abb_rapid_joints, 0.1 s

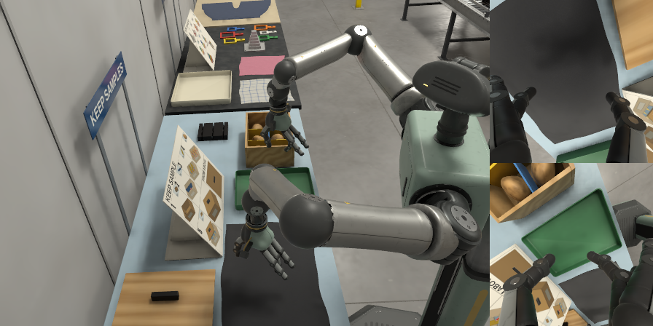R joints 130 44 -128 102 -76 25 -26, 534 -298 191, 1 0 -100, -98 20 -1, 50, tips 0 -35 145, 23 102 129, 0 33 147, -23 99 132. L joints 119 30 -123 109 -65 16 -30, 513 167 104, 2 1 -100, 96 -27 2, 112, tips 0 66 145, 23 -101 131, 0 -64 147, -23 -101 131. Torso joints 687. Base. Camera 314 917 1052, 22 -77 -60, -97 -24 -5
T_ROB_R: MoveAbsJ [130.3,43.6,-127.6,102.1,-76.3,24.9,-26.0], vmax, fine, tool0;
T_ROB_R: g_MoveTo 50.1;
T_ROB_R: Set_thumb [0.0,-35.1,145.1];
T_ROB_R: Set_index [23.0,102.1,129.3];
T_ROB_R: Set_middle [0.0,32.7,146.9];
T_ROB_R: Set_ring [-23.0,99.2,132.2];
T_ROB_L: MoveAbsJ [118.6,30.3,-123.5,109.0,-65.2,15.8,-30.2], vmax, fine, tool0;
T_ROB_L: g_MoveTo 112.4;
T_ROB_L: Set_thumb [0.0,66.1,145.4];
T_ROB_L: Set_index [23.0,-100.9,130.8];
T_ROB_L: Set_middle [0.0,-64.0,146.9];
T_ROB_L: Set_ring [-23.0,-100.9,130.8];
Set_torso [686.6];
Set_base [0.0,0.0,0.0];

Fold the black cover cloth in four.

T_ROB_R: MoveAbsJ [128.3,41.8,-123.0,108.7,-75.4,23.7,-8.8], vmax, fine, tool0;
T_ROB_R: g_MoveTo 28.4;
T_ROB_R: Set_thumb [0.0,-28.6,143.6];
T_ROB_R: Set_index [23.0,100.1,130.8];
T_ROB_R: Set_middle [0.0,22.4,144.0];
T_ROB_R: Set_ring [-23.0,101.5,130.0];
T_ROB_L: MoveAbsJ [119.2,29.1,-124.6,106.9,-64.5,16.3,-39.8], vmax, fine, tool0;
T_ROB_L: g_MoveTo 95.8;
T_ROB_L: Set_thumb [0.0,58.2,145.4];
T_ROB_L: Set_index [23.0,-102.3,129.5];
T_ROB_L: Set_middle [0.0,-53.5,146.9];
T_ROB_L: Set_ring [-23.0,-102.3,129.5];
Set_base [-0.1,0.1,0.0];
